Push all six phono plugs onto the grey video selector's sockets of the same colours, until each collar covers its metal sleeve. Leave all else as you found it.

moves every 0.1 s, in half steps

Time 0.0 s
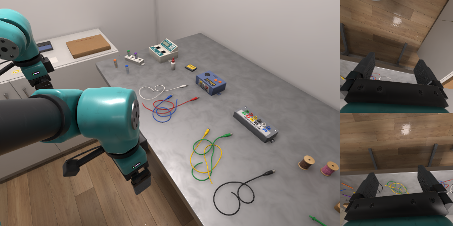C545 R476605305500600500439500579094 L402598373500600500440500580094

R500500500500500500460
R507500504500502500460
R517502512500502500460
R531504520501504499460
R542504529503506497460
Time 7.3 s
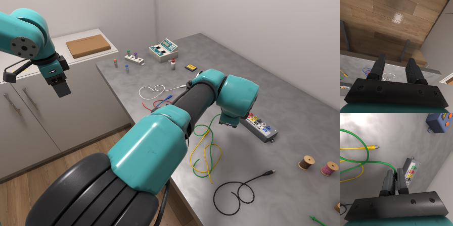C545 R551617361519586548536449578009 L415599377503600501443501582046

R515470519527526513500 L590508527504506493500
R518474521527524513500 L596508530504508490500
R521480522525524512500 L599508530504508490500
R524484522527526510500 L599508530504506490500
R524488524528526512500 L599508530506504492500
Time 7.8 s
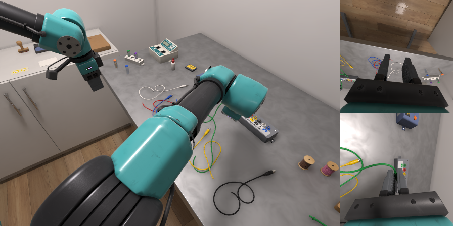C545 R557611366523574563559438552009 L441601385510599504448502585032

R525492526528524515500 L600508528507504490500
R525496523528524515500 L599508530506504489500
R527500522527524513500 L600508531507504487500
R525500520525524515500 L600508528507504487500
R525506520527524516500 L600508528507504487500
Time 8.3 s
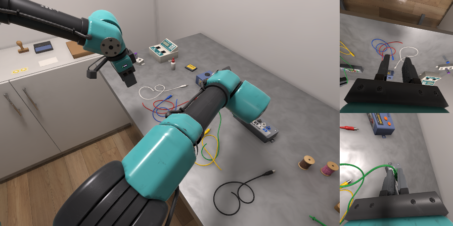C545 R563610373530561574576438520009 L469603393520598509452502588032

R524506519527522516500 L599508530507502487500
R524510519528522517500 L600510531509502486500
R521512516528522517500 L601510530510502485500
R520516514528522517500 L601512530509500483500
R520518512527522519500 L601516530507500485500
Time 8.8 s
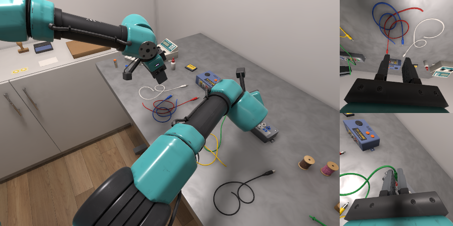C545 R569612377536547580586449491009 L493606400531594515453501588032

R518518510525520520500 L600524528509500486500
R515518507525520520500 L599534527510500485500
R514518506525520520500 L592544525509500486500
R513516502527518522500 L582552521507500487500
R511514500525518523500 L569558517507500487500
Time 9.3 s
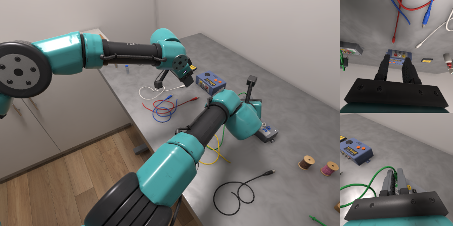C545 R574618379545534583589475462009 L521617407543588522454501589032

R510506499524518522500 L554556512507500490500
R507506499521516519500 L537550509
R506504497517512517500 L525536506504500496500
R503504497513508513500 L517526506
R501502499507506507500 L510514504
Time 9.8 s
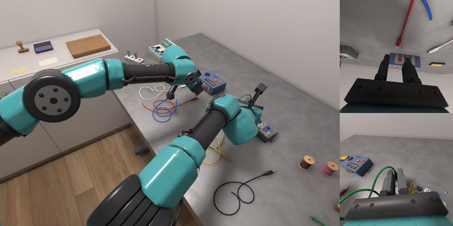C545 R576619379551527582585498448009 L531628409548584525454500589032

L504510501
hold
R501498499
hold
hold
hold
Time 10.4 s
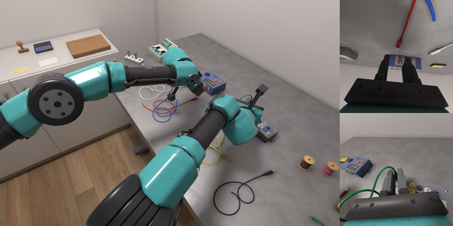C545 R576619379551527581585499447009 L532629409548584525454500589032

R504502504
R507504510500502500500
R507508513
R506508509501502499500
R504510504 L501500499499500499500
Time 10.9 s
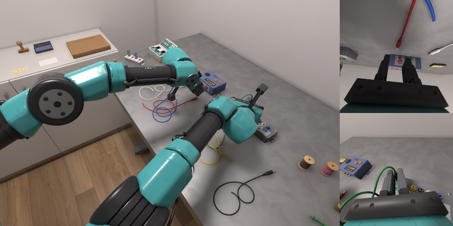C545 R578620381552527581584499446009 L532629409548584525454500589032

R501508501
R500508500
R500506500
R500508500
R500510500
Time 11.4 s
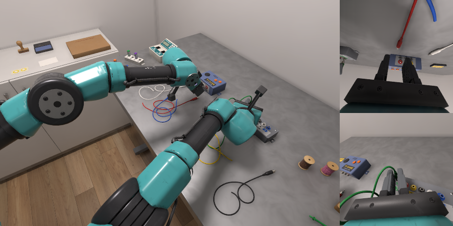C545 R578622381552527581584499446009 L532629409548584525454500589032

hold
hold
hold
R500506500
R500512500
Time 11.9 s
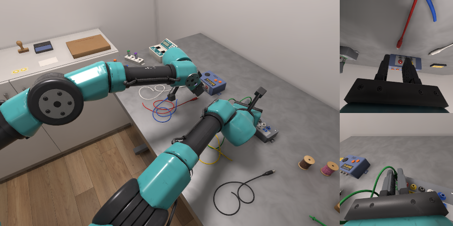C545 R578623381553527581584499446009 L532629409548584525454500589032

R500516500
R500520500
R500520500
R500522500
R500524500
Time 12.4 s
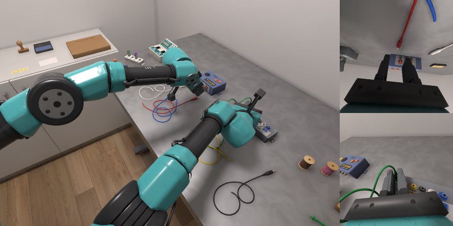C545 R578625381553525581584499446009 L532629409548584525454500589032

R499524499497500503500
L501502501
hold
hold
hold
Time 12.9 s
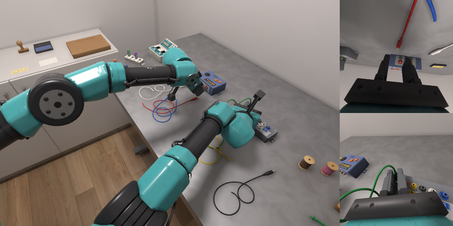C545 R578626381553525581584499445009 L532629409548584525454500589032

hold
R499520499
R499526499
R499528499
hold
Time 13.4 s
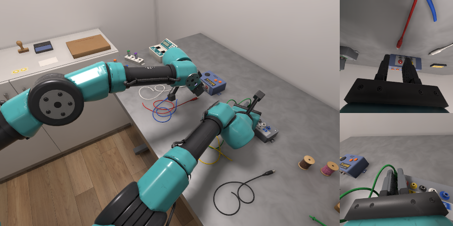C545 R578626381553525581584499445010 L532629409548584525454500589032

R499528499
hold
hold
hold
R499510499
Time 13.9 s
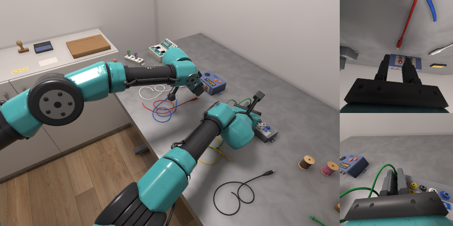C545 R578626381553525581584499445010 L532629409548584525454500589032

R499498499
R499496499
hold
hold
R500494500
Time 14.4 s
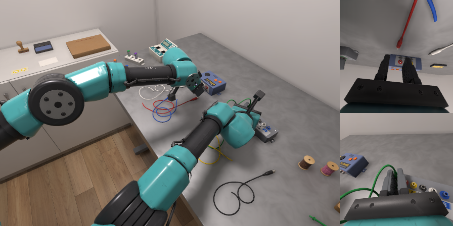C545 R578626381553527581584499446010 L532630409548584525454500589032

hold
R500492500501502501500
hold
hold
hold
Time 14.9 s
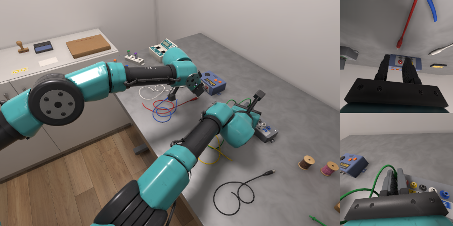C545 R578626381553527580583500445010 L532630409548584525454500589032

R500500500500500500500
hold
hold
hold
R500500500500500500510
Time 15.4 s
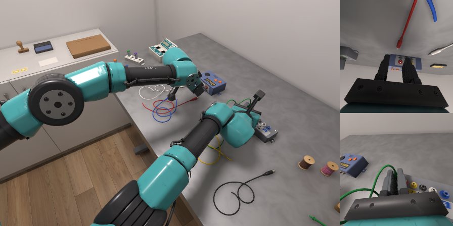C545 R578626381553527580583500445011 L532629409548584525454500589032

hold
hold
hold
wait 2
L500508500500500500487
L501518501500502500500
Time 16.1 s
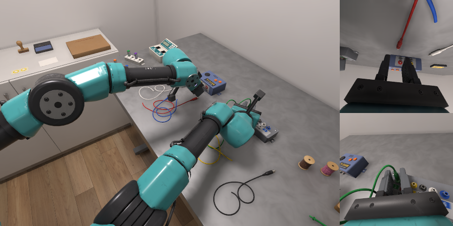C545 R578626381553527580583500445019 L532631409548584525454500589026

L501528501500504500500
L501530501
L501524501500502500500
L501518499
L500510500
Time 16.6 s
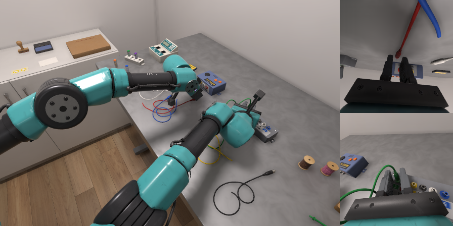C545 R578626381553527580583500445019 L532637409549584524456500590019

L500504500
hold
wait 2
L500502500
L500506500
L500508500
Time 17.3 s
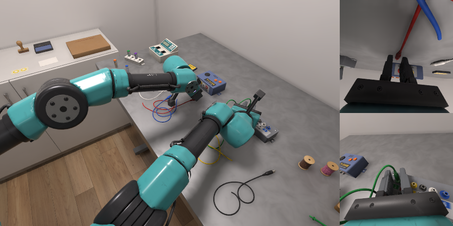C545 R578626381553527580583500445019 L532638409549584524456500590019

L500506500
L500506500
L500508500
L500508500
R500500500 L500500500
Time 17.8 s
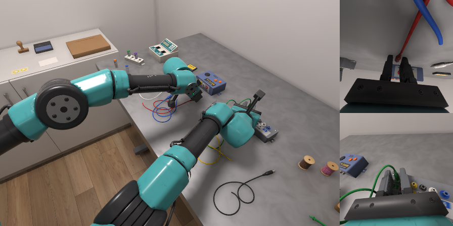C545 R578626381553527580583500445020 L532639409549584524456500590019

hold
hold
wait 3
L503502503501500499481
L504502504
hold
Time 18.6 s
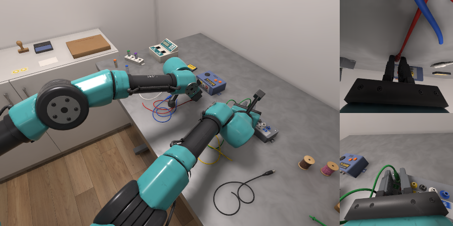C545 R578626381553527580583500445020 L533639410549584524456500590010

hold
hold
L503490494500502500500
L502478487500506500500
L497462480500512500500
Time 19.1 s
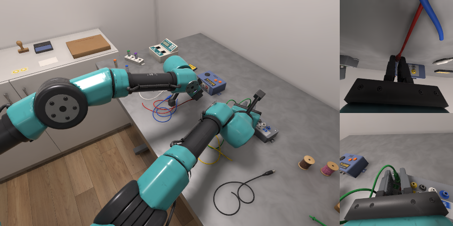C545 R578626381553527580583500445020 L533636408550583523459500591010

L495456472500518500500
L494454456499526501500
L490460440499532501500
L483470428500534500500
L480480419500536500500
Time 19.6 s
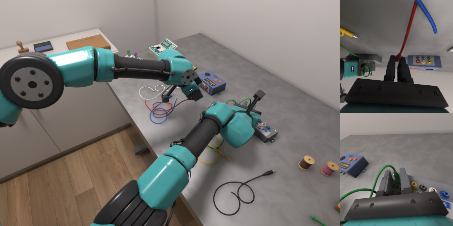C545 R578626381553527580583500445020 L530626393554583509485499599010

L477490413499538501500
L473502415499538501500
L469514419500538500500
L464524423500538500500
L463534436499538501500
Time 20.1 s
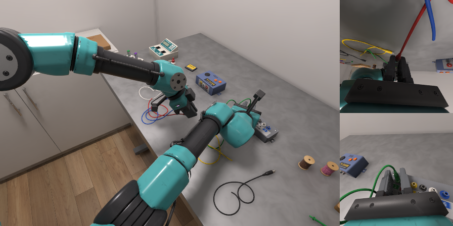C545 R578626381553527580583500445020 L522628371554583490520499598010

L463540444499538501500
L465538458499534501500
L472536468499530501500
L478530477499522501500
L485522484500514500500
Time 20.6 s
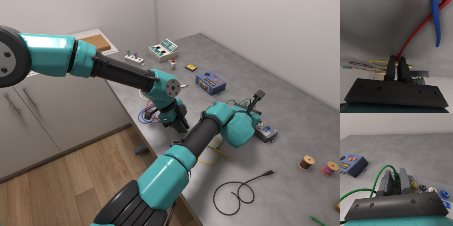C545 R578626381553527580583500445020 L514638361549584475545500589010

L492510491500508500500
L497506497500504500540
L500502500500502500540
L500500500500500500540
L500500500500500500537
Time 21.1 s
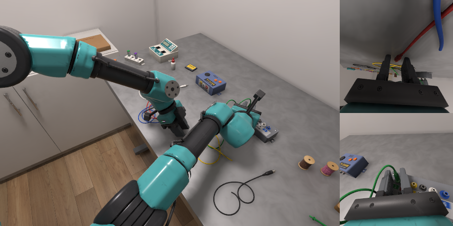C545 R578626381553527580583500445020 L513639360548584474548500588033

hold
hold
hold
hold
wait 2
R496498496494498503500 L497486503500498500500
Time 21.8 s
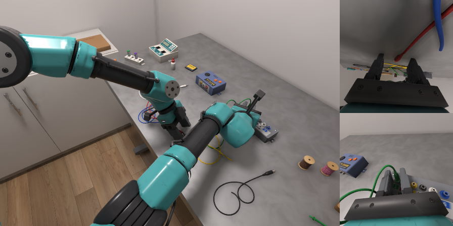C545 R578626381553527580583500445020 L513639360548584474548500588056

R492496489489494505500 L494472506500496500500
R486492483483490505500 L491454508500492500500
R482488479479488504500 L490444513500488500500
R478478474475486502500 L484432524500484497500
R475472471472482500500 L478432538500482497476
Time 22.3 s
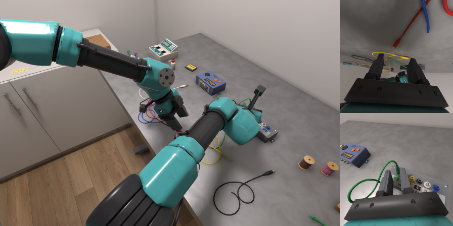C545 R574624376545542579588494453020 L511626364551583478540499592056

R472458474472480494500 L472436558499478499500
R475448480472478491512 L469446572499478499500
R479442487473478487500 L466460586500478497500
R482442490475480485500 L466474591500476497500
R473444493475480485500 L466488594500476497500
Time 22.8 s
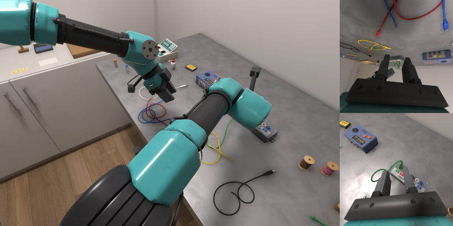C545 R568611371535557574594477473032 L503613382556582488522499598032

R463448494475478488500 L466492594500478497500
R452460494475478491500 L468496596501478499500
R442474492472478494500 L469496594501478499500
R432486493470476495500 L470498587500476497500
R428496492470474495500 L472498580500476497500
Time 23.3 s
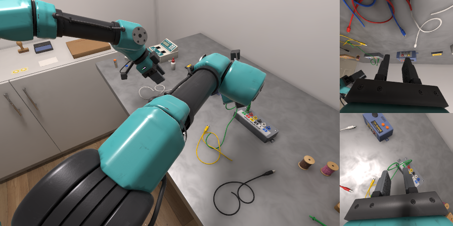C545 R553600369525573563594465503032 L493611410559581502498499600032

R428504492472474497500 L479498568500478497500
R429512493470476498500 L482498553500480497500
R428516492469476497500 L487500538500484500500
R428518492470476498500 L493498527500490500500
R428522492470476498500 L496500515501494499500
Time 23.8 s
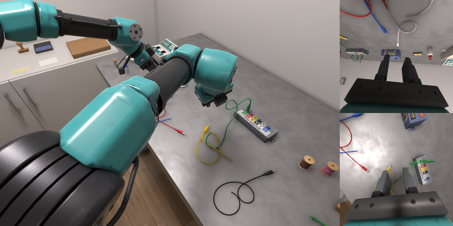C545 R533603367515588546588467535032 L489611423559580511482500598032

R432528491470476498500 L496500510
R432534491469474497500
R439542492469476497500
R446550494470478498500
R456560492469478497500
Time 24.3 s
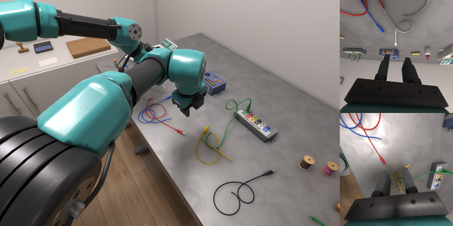C545 R516613364510597522576478561032 L488611424559580512481499598032

R468564495469478497500
R477560497469480497500
R485554496472482497500
R486544497475484497500
R490532496480488497500
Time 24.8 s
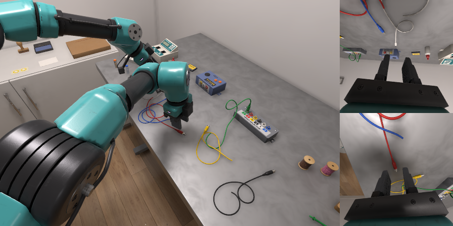C545 R510629363511599497563496578032 L488611424559580512481499598032

R493522498486492497500
R496512499493496498500 L500500500
R497508500497498500500
hold
R500502500
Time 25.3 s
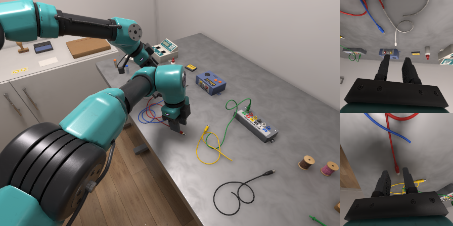C545 R509632363513599490559500581032 L488611424559580512481499598032

hold
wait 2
R499508501500500500485
R499516504
R499522504
R500524503
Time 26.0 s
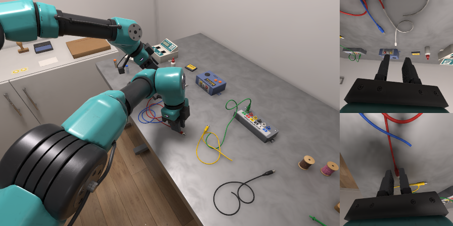C545 R509635363513599490559500580017 L488611424559580512481499598032

R499524501
R500520500
R500512500
R500508500
hold
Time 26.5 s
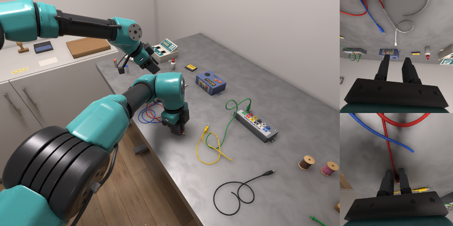C545 R509639363513599490559500580016 L488611424559580512481499598032

R500504500500502500483
hold
R500504500500500500500
hold
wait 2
R504494501503500500500
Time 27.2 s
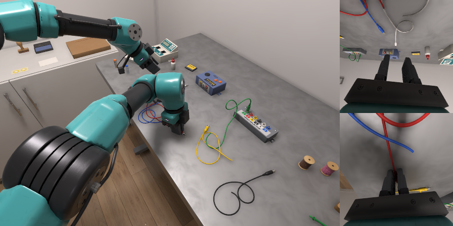C545 R509639363513599490560500580010 L488611424559580512481499598032

R506484503507502502500
R510470504513504504500
R513458507518506507500
R518448507524508510500
R521442507530508513500
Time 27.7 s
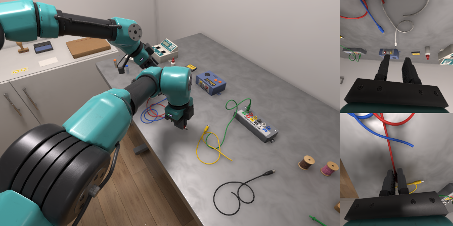C545 R512631365508600504563492577010 L488611424559580512481499598032

R528436509532510513500
R532434510534512512500
R542436509535514510500
R547442508535514510500
R551446509537514509500
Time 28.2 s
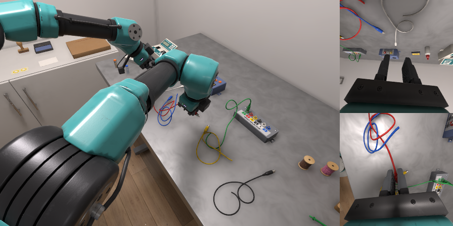C545 R521614367499594535573477564010 L488611424559580512481499598032

R556452506535516508500
R559458507535518508500
R564464505535518508500
R566468505534518506500
R568474504532518508500
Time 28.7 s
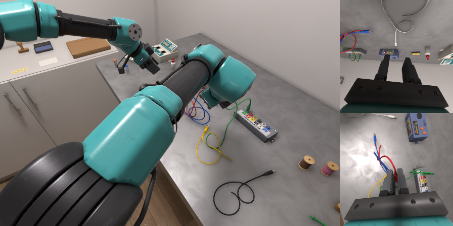C545 R538603369501578563584465542010 L488611424559580512481499598032

R569480505532520508500
R571484504532520505500
R569488502532522505500
R569492502532522505500
R569500505531522503500
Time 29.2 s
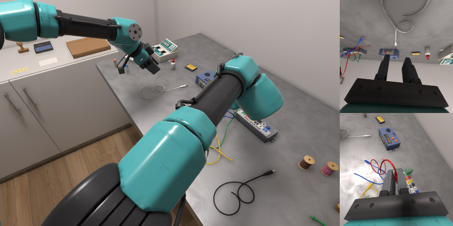C545 R557599370512556582591462513010 L488611424559580512481499598032

R566508505530522505500
R565516507530522505500
R559526509530522505500
R548538512530524507500
R539544515528524509500
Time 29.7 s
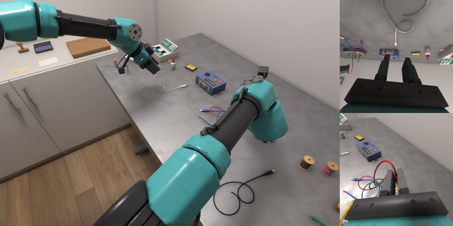C545 R574604372528533590593467483010 L488611424559580512481499598032

R530548513525522512500
R518550510524522516500
R511538509521524516500
R508532506518524516500
R506526503517522517500
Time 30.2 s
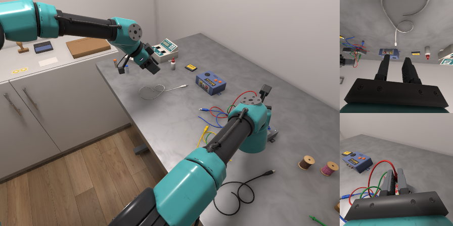C545 R579616375545519587589486457010 L488611424559580512481499598032

R506518500514520517500
R504510499510516513500
R503506500507510507500
R503504500504506504500
hold
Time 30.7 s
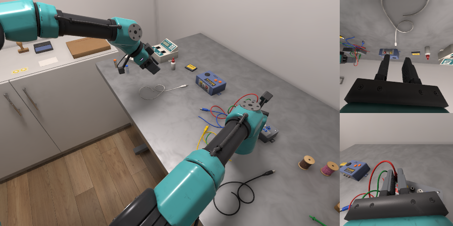C545 R580619375554516583584500445010 L488611424559580512481499598032

hold
hold
hold
R501502504
R503504509
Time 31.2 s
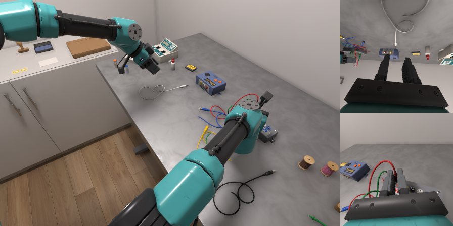C545 R580619375554516583584500445010 L488611424559580512481499598032

R501508510
R503508506
R501508504
R500508503
R501506501
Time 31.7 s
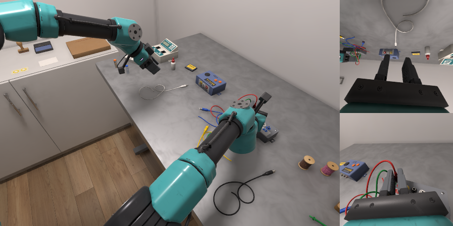C545 R580621377554516583584500445010 L488611424559580512481499598032

R500508500
R500510500
R500510500
hold
hold
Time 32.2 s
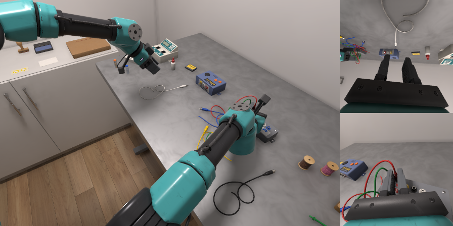C545 R581623377554516582584500445010 L488611424559580512481499598032

hold
R500508500
R500514500
R499518499
R499520499499500501500
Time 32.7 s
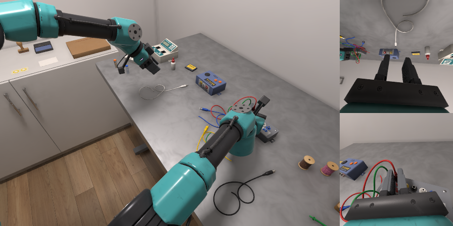C545 R581624377554515583584500445010 L488611424559580512481499598032

R499526499
R499530499
R499528499497500503500
R499526499
hold
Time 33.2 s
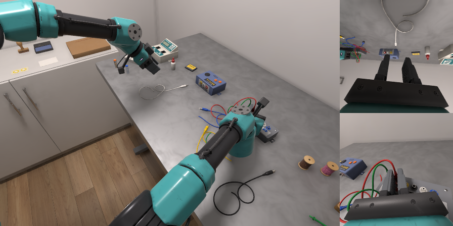C545 R581625377554515583584500445010 L488611424559580512481499598032

hold
hold
R497510500
R497500500499500501500
R497496500
hold
